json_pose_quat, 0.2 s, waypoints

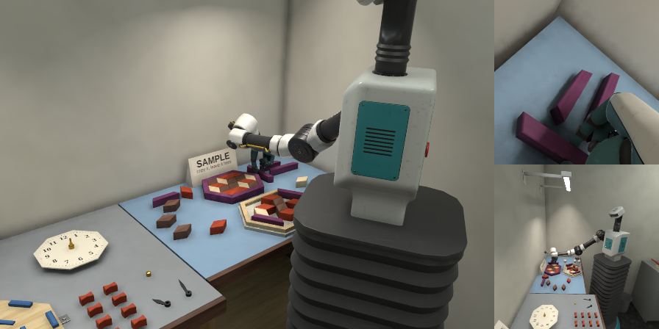R 461 -562 31, 4 8 -100, -47 -88 -9, 8, tips 15 30 124, 16 63 126, 6 43 74, -10 40 66, -21 39 59. Base. Camera -64 926 730, 33 -86 -39, -93 -37 2
{"arm": {"position": [0.461, -0.562, 0.031], "rotation": [0.044, -0.969, 0.245, -0.009], "gripper": 0.008, "thumb": [0.015, 0.030, 0.124], "index": [0.016, 0.063, 0.126], "middle": [0.006, 0.043, 0.074], "ring": [-0.010, 0.040, 0.066], "little": [-0.021, 0.039, 0.059]}, "base": [0.000, 0.000, 0.000]}

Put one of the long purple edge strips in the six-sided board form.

{"arm": {"gripper": 0.000, "thumb": [0.016, 0.041, 0.121], "index": [0.017, 0.051, 0.122], "middle": [0.006, 0.043, 0.071], "ring": [-0.010, 0.040, 0.063], "little": [-0.021, 0.039, 0.056]}, "base": [0.001, 0.000, 0.000]}
